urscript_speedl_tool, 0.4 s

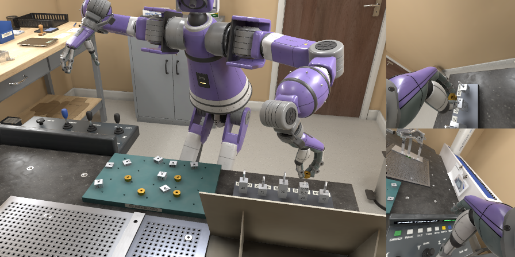R -409 422 1243, 0 100 0, -73 0 -68, 96, tips 15 -12 123, 21 106 124, 4 106 125, -13 107 122. L 301 579 789, 0 100 0, -91 0 -41, 13, tips 15 -33 124, 24 -62 125, 7 -61 125, -10 -43 56. Camera 695, -1 48 87, 100 1 0

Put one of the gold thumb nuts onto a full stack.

speedl(in_tool([0.000, 0.000, 0.000, 0.00, 0.00, 0.00]), a=5) # right
rq_move(0) # right
set_thumb([0.000, 0.000, 0.000]) # right
set_index([0.000, 0.000, 0.000]) # right
set_middle([0.000, 0.000, 0.000]) # right
set_ring([0.000, 0.000, 0.000]) # right
speedl(in_tool([0.000, 0.000, 0.008, 0.00, 0.00, 0.00]), a=5) # left
rq_move(255) # left
set_thumb([0.000, 0.000, 0.000]) # left
set_index([0.000, 0.000, 0.000]) # left
set_middle([0.000, 0.000, 0.000]) # left
set_ring([0.000, 0.000, 0.000]) # left
